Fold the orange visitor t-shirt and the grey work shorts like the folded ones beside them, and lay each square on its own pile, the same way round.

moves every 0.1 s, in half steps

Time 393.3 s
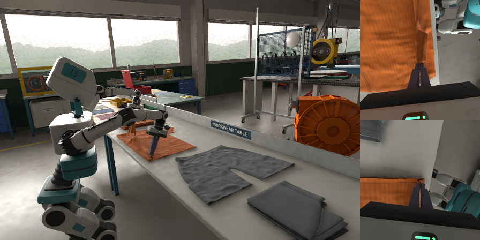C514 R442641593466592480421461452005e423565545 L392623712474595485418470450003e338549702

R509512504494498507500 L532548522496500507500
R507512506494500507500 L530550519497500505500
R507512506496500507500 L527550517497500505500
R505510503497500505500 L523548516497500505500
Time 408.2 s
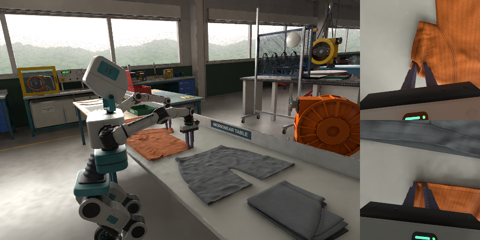C514 R507649634500600500415500448019e465572572 L464649758500600501415501448019e405566713

R495508497 L493512496
R497506497500500502495 L495512497500500502495
R495506497 L493510496
R494508499500500500496 L492512498500500502495
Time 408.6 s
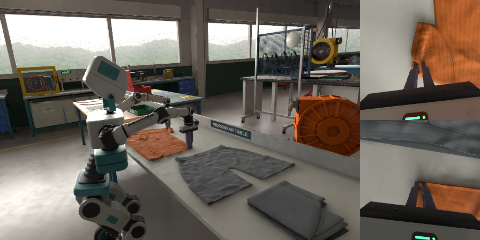C514 R506649633500600501415500448011e465571571 L463649757500600501415500448010e405565713

R495508497 L492512498
R495508497498500500496 L492512498500500502497
R495508497 L493510496
R495508497500498502500 L493512496
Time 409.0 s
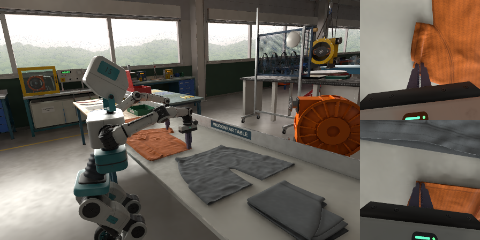C514 R505649632501600500415501448005e465569570 L462649757500600501415500448005e404564713

R495510497 L491512496
R495510497
L494510499
hold
L496512499
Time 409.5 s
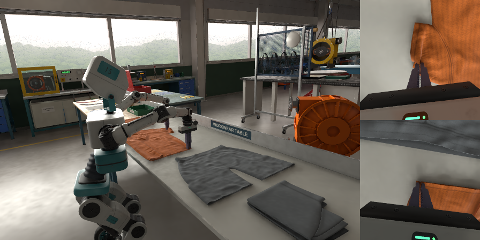C514 R505649632500600501415501448005e466569569 L461649757500600501415500448005e403563714

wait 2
R498508500 L494508499
R498506500 L493504496
R496504499 L491498496e484496508
R496500499 L489488493e479492511
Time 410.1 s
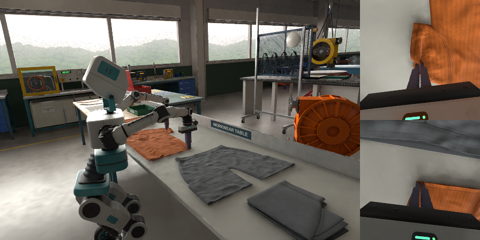C514 R504649632500600500415500448005e466569569 L460649756499600501415500448005e401562715

R497494497 L487478493498500500500e473486508
R497490497 L486470491e471486510
R495486497500502500500 L480464487e462484512
R495486497500502498500 L477458486e458482513
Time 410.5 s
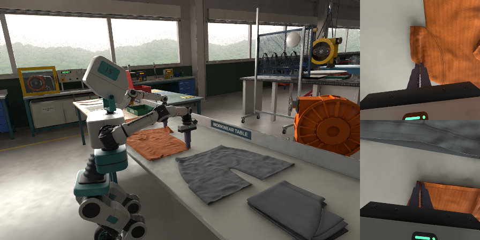C514 R503647632500600500415500448005e466567568 L457643754500600500415500448005e394559717

R495488497501500496500 L473452483498500500500e452484513
R495488497501500494500 L470448481e450482513
R493490496503500495500 L466448480e451476507
R493490494503500495500 L464450479498500500500e452474501
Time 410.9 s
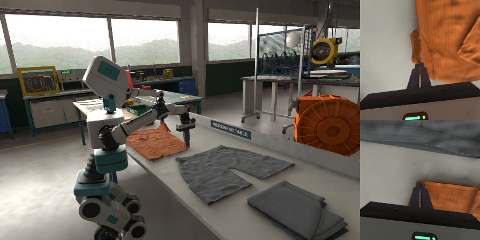C514 R502644631504600502415504448005e465563564 L450632750500600499415500448005e383554719

R493492494503500495500 L460454476497500497500
R491492496506500493500 L457458473
R489492493507500489500 L455460473499500496500
R490494491507500489500 L453460471497500493500
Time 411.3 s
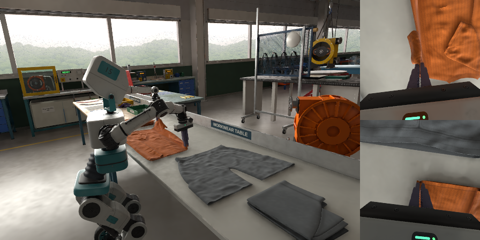C514 R500643629510599506415511449005e465557559 L441622744503600498415502448005e369550720

R487494493507500489500 L448464469498500491500
R487494493507500489500 L446470469498500491500
R487496493507500487500 L448478467498500491500e423522505
R489498493507500487500 L448488467497500493500e427532504
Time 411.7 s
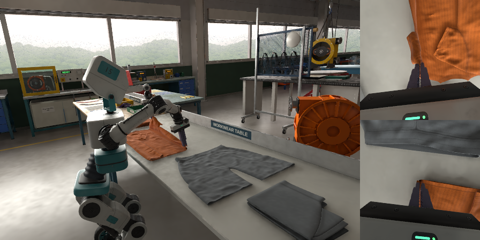C514 R497641628519598511416522449005e463551553 L430615737511599497415508448005e350554721

R489500493507500489500 L453500473498500491500e431546506
R491500494506500491500 L458508476498500491500
R491502494506500491500 L462512477498500491500
R491504494504500491500 L463514475500500490500
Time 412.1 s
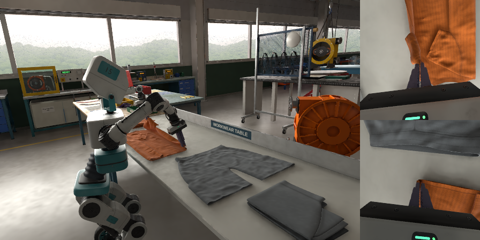C514 R495642626526595516419531451005e461547549 L421616732518598496416514448005e336565722

R491502496504500491500 L463516475500500490500
R491502496506500491500e494490488 L460522476498500489500
R491504494507500489500e497492485 L455530473497500487500
R489506493507500487500e495492486 L452534470497500485500
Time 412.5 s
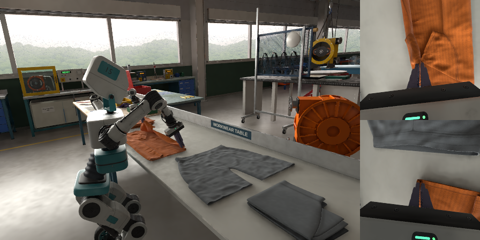C514 R493642625533592520421539452005e459544547 L412621726528596496418522448005e320566714

R489506493507500487500e494492488 L452536470499500485500
R491508494507500489500e498496491 L455538473499500485500
R493508494506500491500e500498492 L458540476501500488500
R491508494506500491500e502502492 L462542479501498488495
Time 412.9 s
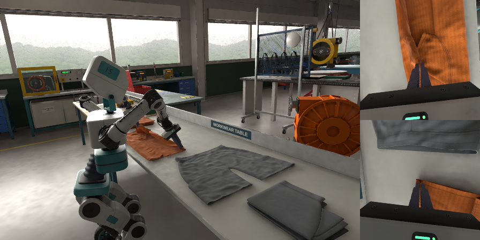C514 R491644624541588525425548455005e458543545 L402630720539592496421531448005e304566700

R493508494504500491500e504504493 L468540480501498488500
R495508497504500493500e508508494 L471538483500500490500
R494506499503500495500e510512492 L477534486500500492500
R497506497503500495500e510512492 L482530488499500494500
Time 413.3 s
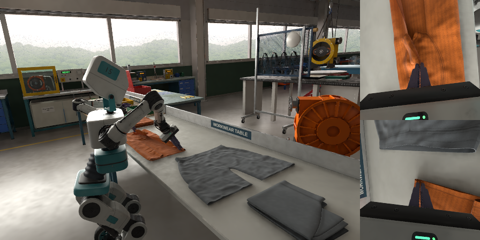C514 R490645623546584528428554456005e460545543 L396638716547588497424538447004e296570688

R497506497503500495500 L486524491501500494500
L489520495501500496500
R500502498500500498500 L492514498500500498500
R500502500 L496508499
